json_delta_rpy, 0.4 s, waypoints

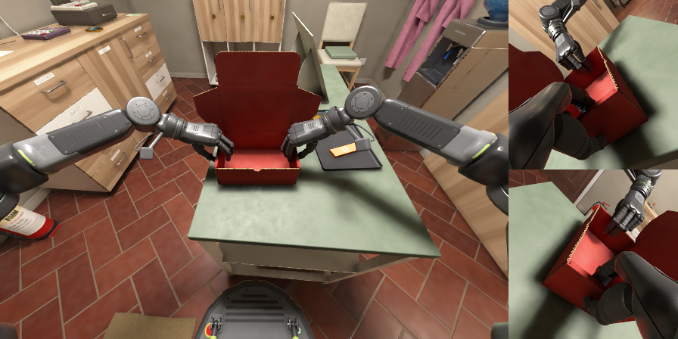R 524 -118 52, 9 11 -99, 0 99 11, 4, tips 15 35 123, 23 54 125, 7 54 124, -11 43 56, -22 41 51. L 524 108 52, 11 -31 -94, -1 95 -31, 30, tips 15 -24 124, 24 -69 125, 7 -69 125, -10 -39 63, -22 -40 56. Base. Head 0 41. Camera 165 2 443, 62 0 -78, 1 -100 0

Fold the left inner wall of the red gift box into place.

{"right": {"position": {"x": 0.0, "y": -0.2, "z": -4.7}, "rotation": {"roll": 0.1, "pitch": 0.1, "yaw": 0.0}, "grip": 0.00, "thumb": {"thumb_x": 2.3, "thumb_y": 22.5, "thumb_z": -9.0}, "index": {"index_x": -2.5, "index_y": -12.8, "index_z": -5.4}, "middle": {"middle_x": -1.3, "middle_y": -11.1, "middle_z": -6.3}, "ring": {"ring_x": 0.3, "ring_y": -0.2, "ring_z": 0.6}, "little": {"little_x": 0.5, "little_y": 0.0, "little_z": -0.2}}, "left": {"position": {"x": -0.3, "y": -4.4, "z": 5.7}, "rotation": {"roll": -2.7, "pitch": 1.2, "yaw": -0.4}, "grip": 0.34, "thumb": {"thumb_x": -0.1, "thumb_y": 1.9, "thumb_z": 0.0}, "index": {"index_x": 0.1, "index_y": -2.0, "index_z": -0.1}, "middle": {"middle_x": 0.0, "middle_y": -2.1, "middle_z": 0.2}, "ring": {"ring_x": 0.0, "ring_y": -1.4, "ring_z": 10.8}, "little": {"little_x": -0.1, "little_y": 0.1, "little_z": 3.4}}, "base": {"forward": 0.0, "left": 0.2, "turn_left": 0.0}, "head": {"pan": -0.1, "tilt": 0.1}}
